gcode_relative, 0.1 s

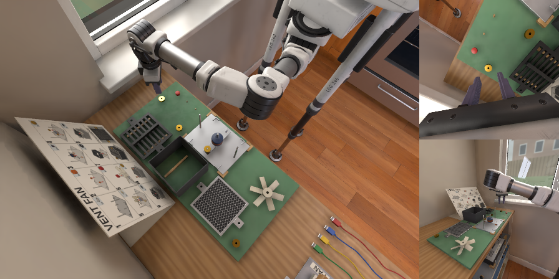R 661 -284 935, 0 0 -100, 67 74 0, 36. Base. Camera 896 201 1625, -29 -27 -92, -71 70 2

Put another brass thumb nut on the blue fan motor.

G91 G1 X0.2 Y-0.3 Z-14.4
